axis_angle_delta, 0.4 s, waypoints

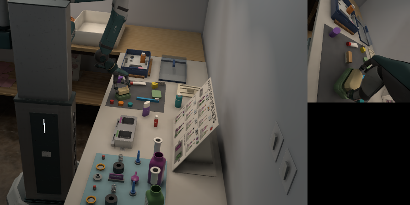R 159 -357 57, -22 -16 -96, 58 -81 0, 41, tips 14 10 124, 16 86 125, 6 45 62. Base. Camera -1600 -419 1026, 86 -6 -51, -1 -100 10

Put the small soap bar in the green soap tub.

position: 0.0 0.0 -1.0; rotation: 0.06 -0.77 0.63 0.2; gripper: 2.6; thumb: 0.1 1.4 -0.1; index: 0.1 -1.4 -0.1; middle: 0.0 0.0 0.0
base: 0.0 0.0 0.0
